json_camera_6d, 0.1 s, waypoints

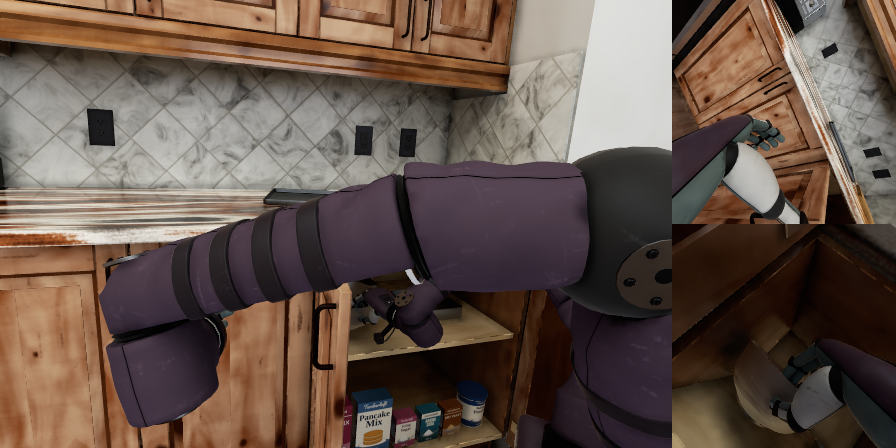R 70 262 1124, -35 50 80, -41 -84 35, 0, tips 17 35 139, 21 51 140, 6 46 141, -12 52 136, -27 63 120. L -122 97 583, 53 -17 83, 81 -22 -55, 114, tips 15 24 137, 21 -109 141, 4 -109 141, -13 -110 136, -28 -111 118. Camera 610, 5 -98 -21
{"right": {"position": [0.070, 0.262, 1.124], "rotation": [-0.844, 0.205, -0.496, -0.409, -0.844, 0.347], "gripper": 0.000, "thumb": [0.017, 0.035, 0.139], "index": [0.021, 0.051, 0.140], "middle": [0.006, 0.046, 0.141], "ring": [-0.012, 0.052, 0.136], "little": [-0.027, 0.063, 0.120]}, "left": {"position": [-0.122, 0.097, 0.583], "rotation": [-0.274, -0.962, -0.022, 0.806, -0.217, -0.551], "gripper": 0.114, "thumb": [0.015, 0.024, 0.137], "index": [0.021, -0.109, 0.141], "middle": [0.004, -0.109, 0.141], "ring": [-0.013, -0.110, 0.136], "little": [-0.028, -0.111, 0.118]}}

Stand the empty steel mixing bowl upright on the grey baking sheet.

{"right": {"position": [0.082, 0.239, 1.102], "rotation": [-0.842, 0.204, -0.499, -0.412, -0.841, 0.350], "gripper": 0.000, "thumb": [0.016, 0.063, 0.127], "index": [0.020, 0.036, 0.132], "middle": [0.005, 0.035, 0.135], "ring": [-0.012, 0.048, 0.134], "little": [-0.027, 0.062, 0.120]}, "left": {"position": [-0.122, 0.097, 0.582], "rotation": [-0.273, -0.962, -0.022, 0.806, -0.216, -0.551], "gripper": 0.114, "thumb": [0.015, 0.024, 0.137], "index": [0.021, -0.109, 0.141], "middle": [0.004, -0.109, 0.141], "ring": [-0.013, -0.110, 0.136], "little": [-0.028, -0.111, 0.118]}}
